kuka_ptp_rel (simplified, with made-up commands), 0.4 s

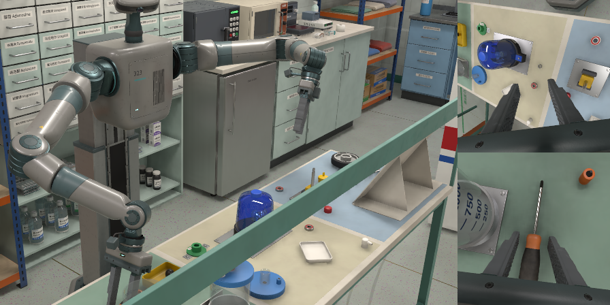R joints 66 62 -87 87 -120 77 119, 597 -579 17, 6 -33 -94, -100 -5 -5, 52. L joints 95 63 -87 107 -71 72 -116, 589 277 295, 11 -45 -88, -33 82 -46, 52. Torso joints 735. Base. Camera 1623 -1442 1020, -57 73 -38, 78 63 3

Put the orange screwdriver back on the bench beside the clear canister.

R: PTP_REL {A1 4.14, A2 1.59, A3 0.09, A4 4.68, A5 1.72, A6 4.88, A7 0.96}
L: PTP_REL {A1 -0.05, A2 0.03, A3 -0.02, A4 0.03, A5 -0.03, A6 -0.06, A7 -0.02}
